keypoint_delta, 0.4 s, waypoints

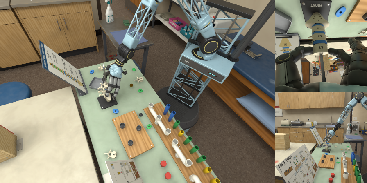R -157 749 634, -46 80 -39, 48 -14 -86, 44, tips 0 -36 159, 30 94 176, 0 31 161, -30 95 176. Base. Camera 934, 6 78 62, 100 -8 0

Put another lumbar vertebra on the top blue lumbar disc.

R499500500499501504503499496t500499503i500501500m500502500r500500500 B501500500
